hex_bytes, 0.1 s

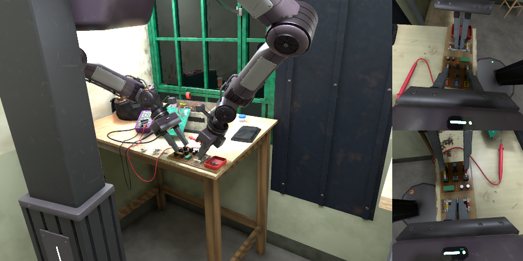R -6 478 969, -41 86 30, 59 0 81, 5. L -82 465 1025, 53 76 -39, -59 0 -80, 46. Base. Camera 509, -2 37 93, 100 5 0

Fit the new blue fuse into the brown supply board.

88E7FF7BC7FF82F7FFFFF800800800800800800953800800800
